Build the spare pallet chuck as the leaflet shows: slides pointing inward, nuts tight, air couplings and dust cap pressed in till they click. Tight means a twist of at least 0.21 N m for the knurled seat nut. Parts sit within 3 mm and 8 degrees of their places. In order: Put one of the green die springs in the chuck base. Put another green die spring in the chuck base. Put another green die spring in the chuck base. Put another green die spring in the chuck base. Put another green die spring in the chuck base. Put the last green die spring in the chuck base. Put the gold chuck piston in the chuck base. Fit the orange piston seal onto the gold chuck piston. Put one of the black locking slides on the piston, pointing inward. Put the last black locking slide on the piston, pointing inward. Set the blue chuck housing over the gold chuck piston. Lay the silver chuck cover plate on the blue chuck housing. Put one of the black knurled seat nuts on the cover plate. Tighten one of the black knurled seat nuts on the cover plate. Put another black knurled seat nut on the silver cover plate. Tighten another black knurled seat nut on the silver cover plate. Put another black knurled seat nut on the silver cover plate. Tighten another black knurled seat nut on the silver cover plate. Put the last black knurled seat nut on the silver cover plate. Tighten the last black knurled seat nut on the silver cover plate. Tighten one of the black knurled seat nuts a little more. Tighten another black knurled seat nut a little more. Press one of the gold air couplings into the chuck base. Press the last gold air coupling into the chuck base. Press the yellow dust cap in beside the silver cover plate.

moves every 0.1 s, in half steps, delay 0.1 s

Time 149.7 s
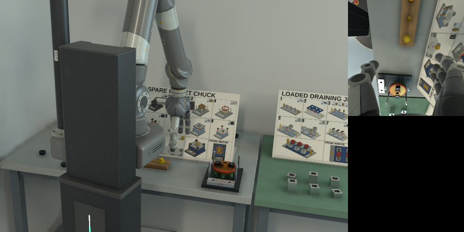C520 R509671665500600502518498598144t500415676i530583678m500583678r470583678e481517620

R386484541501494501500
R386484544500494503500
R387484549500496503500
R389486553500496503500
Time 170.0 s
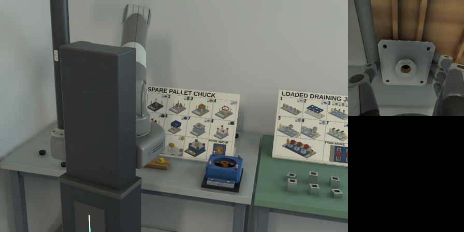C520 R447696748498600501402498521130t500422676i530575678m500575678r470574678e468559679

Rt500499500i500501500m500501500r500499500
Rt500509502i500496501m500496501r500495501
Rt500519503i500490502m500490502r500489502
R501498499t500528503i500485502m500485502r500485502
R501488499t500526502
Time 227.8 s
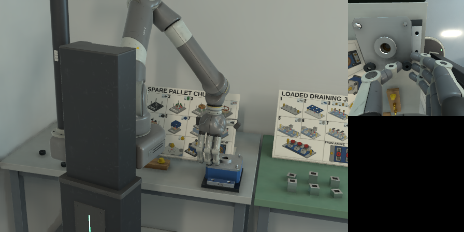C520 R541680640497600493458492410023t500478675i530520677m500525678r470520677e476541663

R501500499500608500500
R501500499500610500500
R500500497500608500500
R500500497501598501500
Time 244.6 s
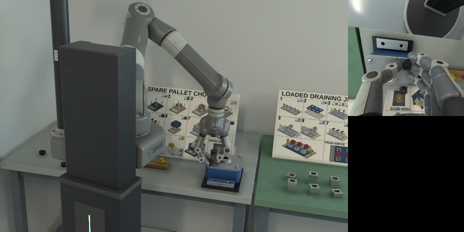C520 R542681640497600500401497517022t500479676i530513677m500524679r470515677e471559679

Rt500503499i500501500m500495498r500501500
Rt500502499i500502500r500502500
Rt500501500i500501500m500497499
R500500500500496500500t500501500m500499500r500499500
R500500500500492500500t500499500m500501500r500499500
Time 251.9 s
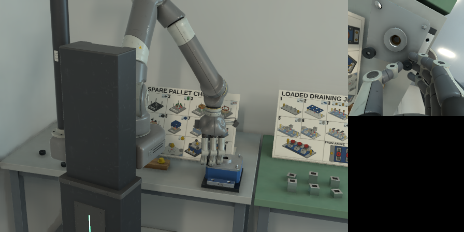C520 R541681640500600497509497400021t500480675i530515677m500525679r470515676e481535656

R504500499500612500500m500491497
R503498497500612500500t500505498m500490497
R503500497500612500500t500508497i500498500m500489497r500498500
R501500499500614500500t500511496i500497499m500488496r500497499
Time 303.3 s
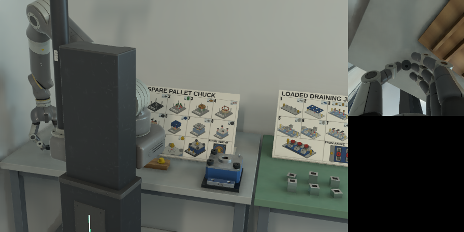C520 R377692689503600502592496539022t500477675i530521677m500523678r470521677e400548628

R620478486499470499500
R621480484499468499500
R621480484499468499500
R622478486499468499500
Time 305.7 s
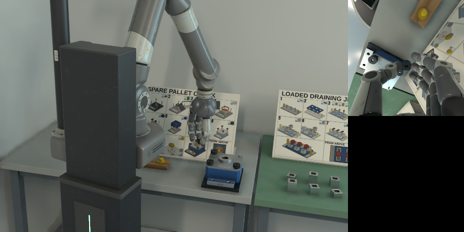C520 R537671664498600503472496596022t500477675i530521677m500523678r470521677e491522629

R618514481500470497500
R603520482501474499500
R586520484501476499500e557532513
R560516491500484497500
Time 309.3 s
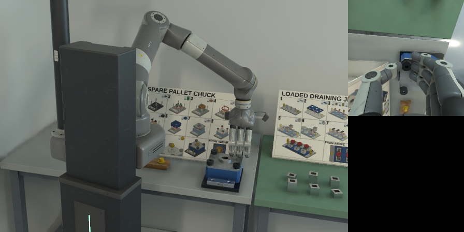C520 R571680658501600492480492402023t500477675i530521677m500523678r470520677e484568683

R503500497500610500500
R501500499500610500500
R501500499500610500500
R503500497501610501500
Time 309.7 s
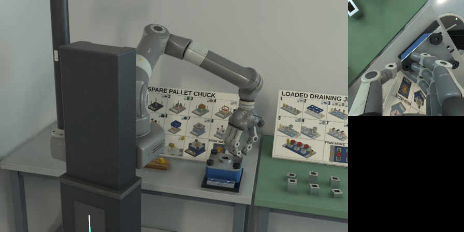C520 R572680658494600494409492459023t500478675i530520677m500524678r470520677e486581687

R500500497501610501500
R500500497500608500500e501558513
R500500497500596500500m500493498
R500500497500578500500
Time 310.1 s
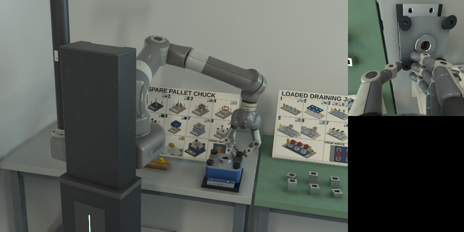C520 R572680658492600501409492541023t500478675i530520677m500524678r470520677e487592690

R501500499501546501500
R500500500m500494498
R500500500500500500500
hold
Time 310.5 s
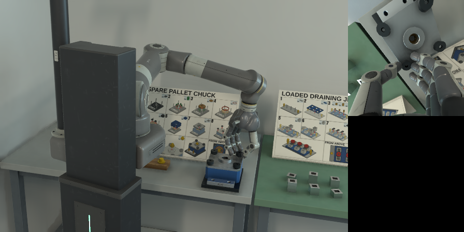C520 R572680658492600504431491572023t500477675i530520677m500523678r470520677e487598691

Rm500495499
R501502499497496494500t500501500m500499500
R500500497496494490500t500499500i500501500m500501500r500501500
R499498499498492491500t500497500i500503500m500502500r500503500
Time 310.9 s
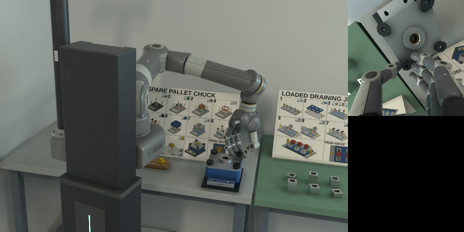C520 R572680658494600504430493571023t500478675i530520677m500524679r470520677e485599692

R500496500500486497500t500496500i500504500m500503500r500504500
R501490501500462500500t500495500i500505500m500504500r500504500
R501488501500434500500r500503500
R501492501500410500500t500497500i500503500m500501499r500503500
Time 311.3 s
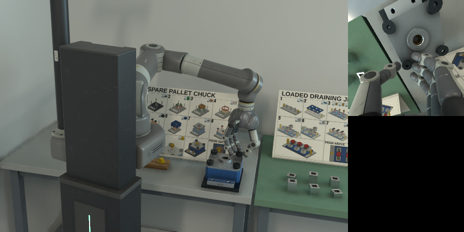C520 R572679658497600502419496559030t500474676i530523677m500527679r470524677e483597692

R501496501500396500500t500498500i500502500
R500498503499390499500i500502501r500502501
R499500501499390499500t500499500e499446484
R497500503500390500500
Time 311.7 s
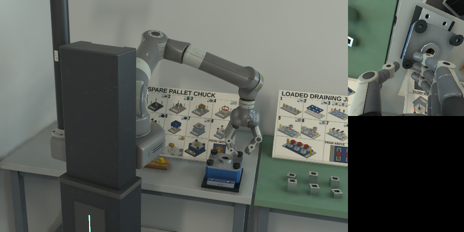C520 R572678658497600500401497487033t500471676i530526677m500528678r470526677e484583689

R499500501500390500500
R497498503500390500500
R497498503499390499500
R499498501499390499500e504448472
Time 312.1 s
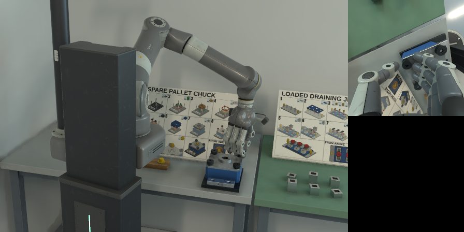C520 R572678658498600498436497423034t500471676i530527678m500528678r470527678e485570683

R497500500500390500500
R496500498500390500500
R496498498500390500500
R497498500500390500500
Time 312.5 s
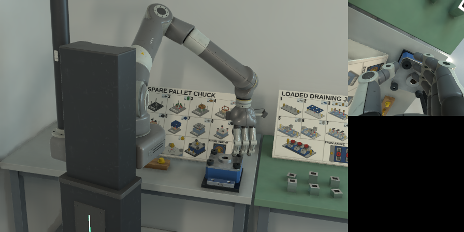C520 R571678658501600497526497403034t500471676i530527678m500528678r470527678e488558676

R499500499500390500500
R497500497500390500500e525454453
R497498497500390500500
R499500499500390500500
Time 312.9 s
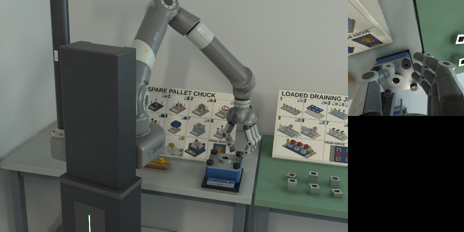C520 R571678658503600499590497456034t500471676i530527678m500528678r470527678e493546665

R502500496500390500500
R502498496500390500500
R500498497500390500500
R501502499500390500500e530484456
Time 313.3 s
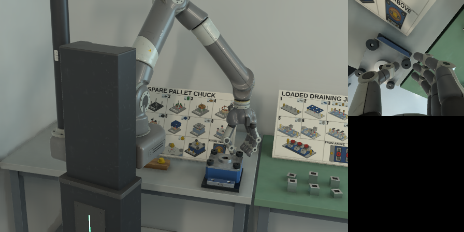C520 R571678658503600501592497538034t500471676i530527678m500528678r470527678e500538652

R503504497500392500500
R503508497500404500500
R501510499500422500500
R500510500500456500500
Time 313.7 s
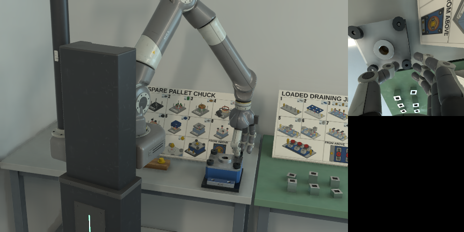C520 R571679657502600503537496593034t500471676i530527678m500528678r470527678e507535643

hold
hold
R500500500500500500500
hold
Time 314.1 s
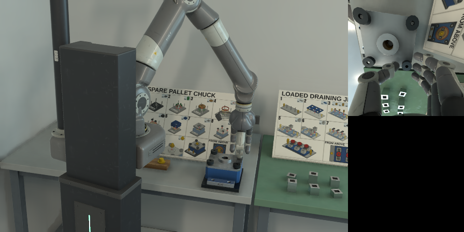C520 R571680657501600504517496598034t500471676i530527678m500528678r470527678e509535641

Rt500504500i500496500m500496500r500496500
R499500499500504500500i500495500m500491500r500495500
R499500499500506500500t500505500i500495500m500496500r500495500
R500500500500508500500t500504500i500495500m500501500r500495500
R500500500500514500500t500504500i500495500r500495500
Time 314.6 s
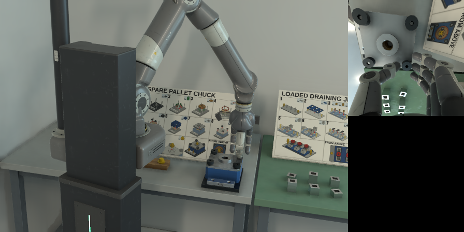C520 R571680657501600504519496598027t500474676i530523678m500525678r470523678e509535641

R499500499500538500500t500501500i500500499m500498500r500499500
R497500500500566500500t500504498i500499499m500495499r500498499
R497500503500590500500t500509496i500497498m500492498r500497498e473512541
R499500501500604500500t500512495i500494498m500491497r500495497
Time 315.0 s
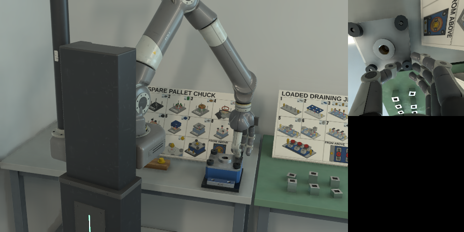C520 R571680657502600503547496588025t500477675i530520677m500525678r470520678e507536644

R500500503500608500500r500496498
R500498503500610500500t500510497m500491498r500496500
R501498504500612500500r500498500e463532558
R501500504500610500500i500499500m500490497
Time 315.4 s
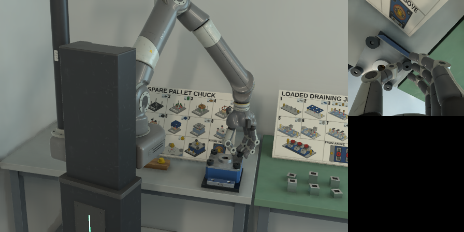C520 R570680658503600501597497526021t500480674i530515676m500524678r470515676e500540655

R503500503499610499500t500510497i500498500m500489497r500498500
R504500502500612500500
R504500502500610500500t500511496e469554555
R504500502500610500500i500499500m500488497
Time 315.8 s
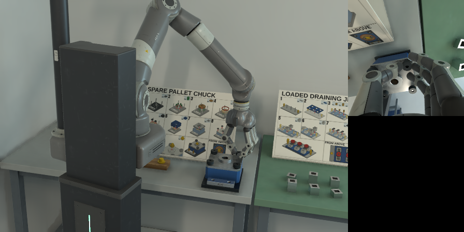C520 R570680658503600498583497444021t500480675i530513676m500524678r470513676e493549667

R504500502499612499500i500499500r500499500
R504500499500610500500
R506500497500610500500t500510497
R506500497500612500500t500509497
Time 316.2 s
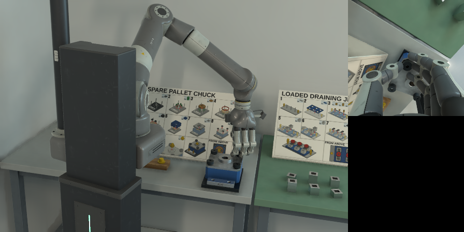C520 R571680659501600497513497401021t500481675i530512675m500525679r470512676e487561678

R504500496500612500500t500508497i500500501m500488497r500501500
R504500496500610500500t500507498i500501501m500490497e493564531
R502500496500610500500t500506498i500502501r500502501
R502502496500610500500t500504499m500491498r500502501
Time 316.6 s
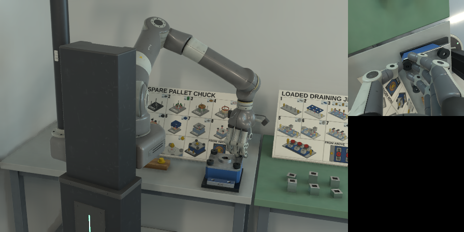C520 R572680659498600497434497425021t500481675i530513676m500525679r470512676e485574685

R500502494501612501500t500503499i500502501r500502501
R499502496501610501500t500502500i500502501m500492498r500502501
R499502496500610500500i500502501r500502501
R499502496500608500500t500502500m500493498
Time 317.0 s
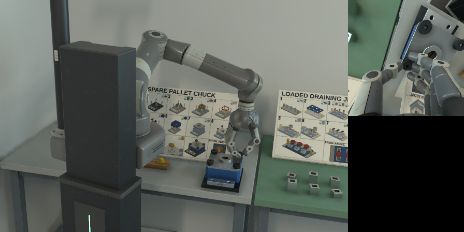C520 R572680658497600500400497500021t500480675i530515677m500524679r470514677e484587690

R500502497500596500500t500501499i500502500m500494498r500502500e498556510
R500502497501578501500i500502500r500502500
R499502499501546501500t500500499r500502500
Rt500502499r500501500
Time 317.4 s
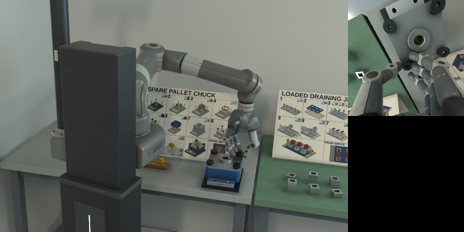C520 R572680657498600502425497566022t500479676i530516677m500524679r470516677e483599692

Rt500505499i500499500m500493498r500499500
Rt500509497i500497499m500491497r500497499
R500500500500500500500t500512496i500495498m500489497r500495498
Rt500511496
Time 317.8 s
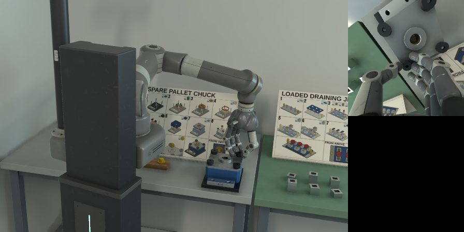C520 R572680657497600503430496571021t500479675i530516677m500524679r470516677e483599692

R500500500500498500500t500505499i500499500m500494499r500499500
R500500500500496500500t500499500i500503501m500499500r500503501
R500498500500494500500t500497500i500505501m500501499r500505501
R500496500500492500500t500496500i500506501m500503500r500506501
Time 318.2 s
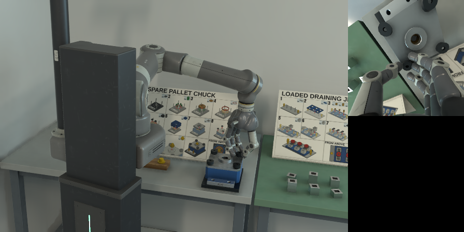C520 R572680657497600503428496570023t500479676i530514677m500525679r470514677e483599692

R501494501500476500500t500496500i500506501m500504500r500506501
R501488501500448500500t500493500i500509501m500506500r500509501
R501488501500420500500m500502499r500508500
R501494501499402499500i500506500m500499499e503450489
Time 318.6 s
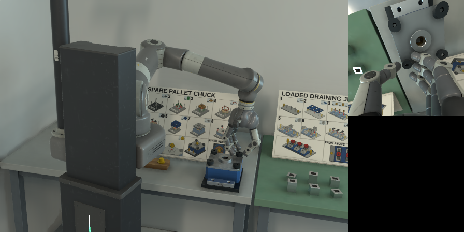C520 R572679658497600502415496553030t500475676i530521678m500529679r470521678e483594691

R500500503499394499500r500504500
R498500504500390500500i500502500
R500498503500388500500
R499498501500390500500
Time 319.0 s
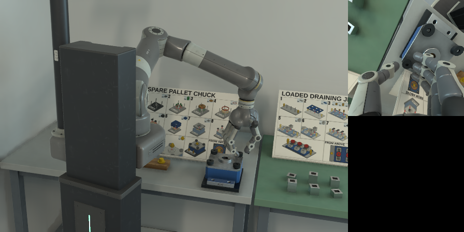C520 R572678658497600499406497467034t500471676i530527678m500528678r470527678e484582688

R497500503499390499500
R497500503499390499500
R497500500500390500500e507446472
R497498500500390500500
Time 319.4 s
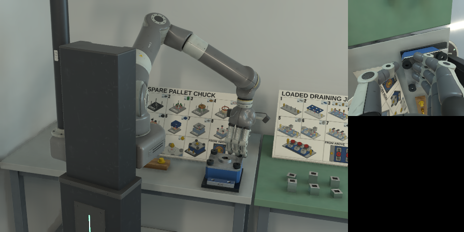C520 R572678659499600497463497407034t500471676i530527678m500528678r470528678e486568682

R497498500500388500500
R497498500500390500500
R497500497500390500500
R496500498500390500500
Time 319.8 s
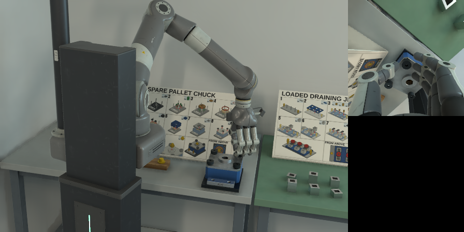C520 R571678659501600497536497407034t500471676i530527678m500528678r470528678e489556674

R497498497500390500500e522452453
R500498497500390500500
R500500497500390500500
R500500497500390500500
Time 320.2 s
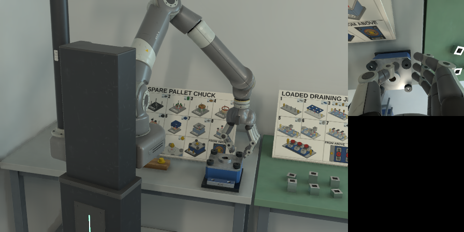C520 R571678658503600499597497475034t500471676i530527678m500528678r470528678e494545663

R499500496500390500500
R500500497500390500500
R501500499500390500500
R503502497500390500500e532486458
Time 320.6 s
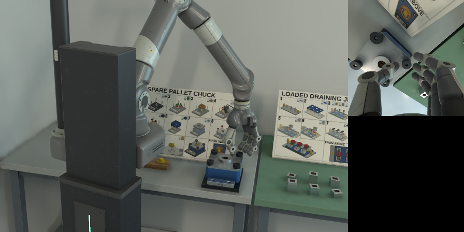C520 R571679658503600502582496557034t500471676i530527678m500528678r470528678e501537650

R503506497500398500500
R501510499500410500500
R501510499500438500500
R500506500500474500500
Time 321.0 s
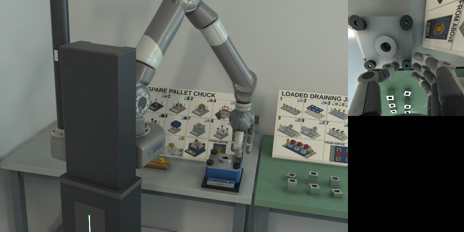C520 R571680657502600503529496596034t500471676i530527678m500528678r470528678e508535642

hold
R500500500500500500500
hold
hold
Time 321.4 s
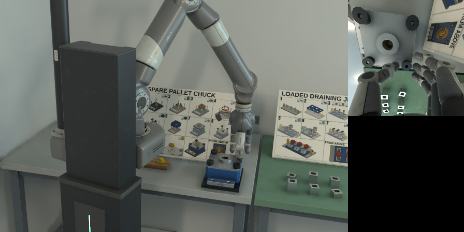C520 R571681657501600503517496598034t500471676i530527678m500528678r470528678e510535641

R499500499499504501500t500504500i500496500m500495500r500496500
R499500499499506501500
R500500500500508500500t500504500i500496500m500495500r500496500
R500500500500514500500t500504500i500496500m500500499r500496500
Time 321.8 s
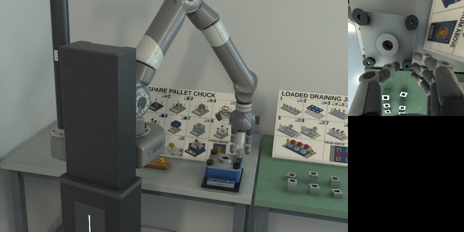C520 R571681657501600503520497598029t500473675i530524678m500525679r470525678e510535641

R499500499500538500500t500504500i500496500r500496500
R497500500500566500500t500504500i500496500r500496500
R497500503500590500500t500501500i500501500m500498500r500501500
R497500503500604500500t500505498i500498499m500494499r500498499e465516548
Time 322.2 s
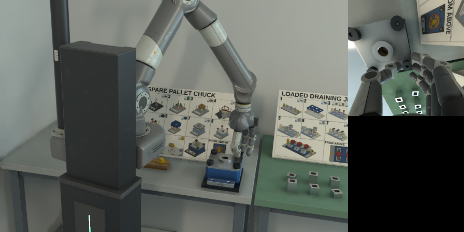C520 R571681657502600503555497584026t500477675i530520678m500526678r470520678e508536644

R497500503500608500500t500511496i500495498m500491498r500495498
R498500504500610500500t500513495i500493498m500491498r500493498
R500500503500610500500m500491498
R501500504499610499500t500511496m500490497e461536558
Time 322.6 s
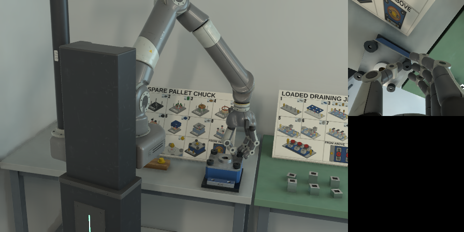C520 R570681658503600501599497515022t500480675i530516676m500525678r470516676e501540655

R504500504499612499500i500498500m500489497r500498500
R504500504499610499500
R504500502500610500500
R506500500501610499500t500511496i500499500m500488497r500499500e474554551
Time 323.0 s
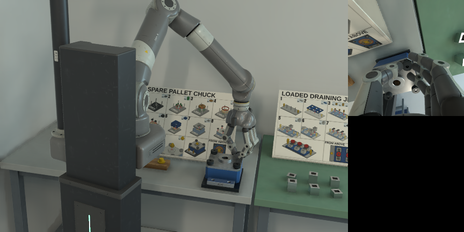C520 R570681658502600497577497436021t500480675i530513676m500525678r470514676e493549667

R506500500500610500500
R506500500500610500500
R506500497500612500500i500499500r500499500
R506500497500612500500
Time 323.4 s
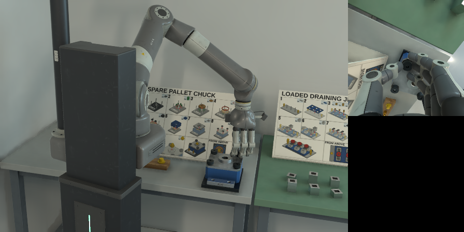C520 R571681659500600497503497400021t500481675i530513676m500525678r470513676e488561678

R504500496500610500500
R504500496500610500500
R503500494500612500500e493564528
R502500496500610500500t500509497r500501500
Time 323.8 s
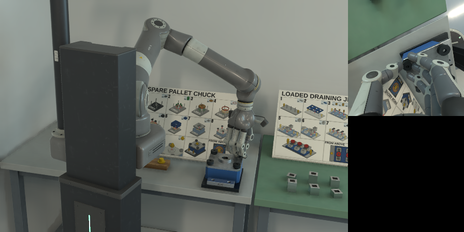C520 R572681659498600498426497432021t500481675i530512676m500525679r470512676e485573685

R500500494500610500500i500501500
R500500494500612500500t500508498
R499500496500612500500m500488497
R499500496501608501500
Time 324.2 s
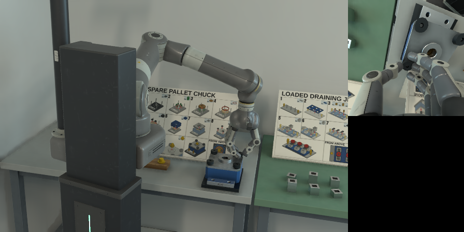C520 R572681658497600500401497511021t500480675i530513676m500525679r470513676e484587690

R499500496501596501500t500508497m500489497
R499500499500578500500t500507498i500501501m500491498r500501501
R499500499500544500500t500505498i500502501r500502501
R500500500500514500500
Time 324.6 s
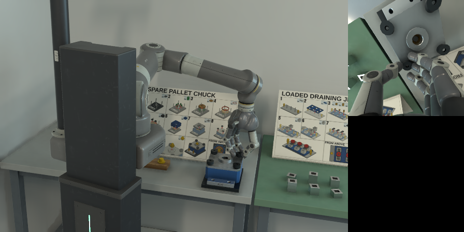C520 R572681657498600502425497567022t500480676i530513676m500525679r470513676e483598692

Rt500504499i500502501m500492498r500502501
R499500501500500500500t500503499r500502501
Rt500502499i500502500
Rt500502499i500501500m500495498r500501500
R500502500500496500500t500501500i500500499m500499500r500500499
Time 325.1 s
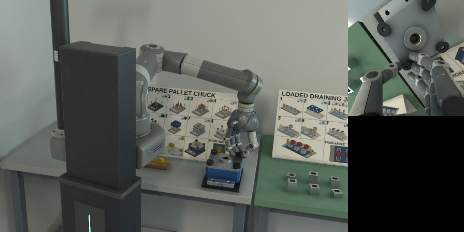C520 R572681657498600502430497571022t500479676i530516677m500524679r470516677e483599692

R501500499500494500500t500501500i500499500m500501500
R500498500500494500500t500499500i500502500m500503500r500502500
R500496500500488500500t500497500i500504501m500504500r500504501e500496500
R500490500500462500500t500495500i500505501m500505500r500505501
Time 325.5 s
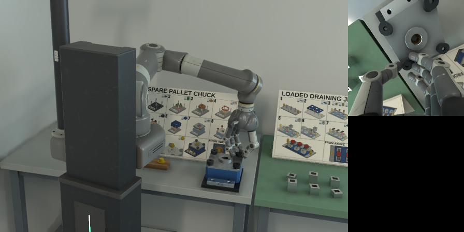C520 R572681657498600502428497569025t500478676i530516677m500526679r470516677e483598692

R501488501500432500500t500492500i500509501m500504500r500509501
R501492501500410500500t500494499i500508500m500500499
R501496501500396500500i500507500m500498499r500506500
R500498503500390500500t500499500r500503500
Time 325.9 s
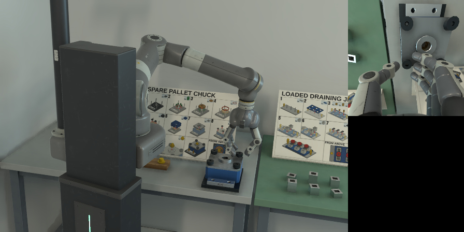C520 R572679658497600501402496519035t500471676i530525678m500530679r470525678e484589690

R500498503499390499500r500502500
R498500504499390499500m500499500
R497500503500390500500e502448479
R499498501500390500500
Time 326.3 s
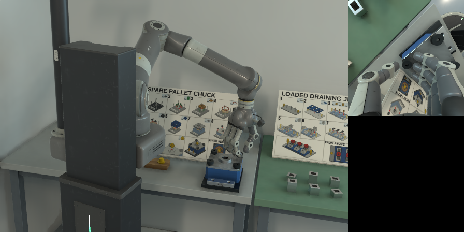C520 R572679658497600498415497447035t500470676i530527678m500528678r470527678e485576686

R497498500500390500500
R496498501500390500500
R497500500499390499500
R497500500499390499500
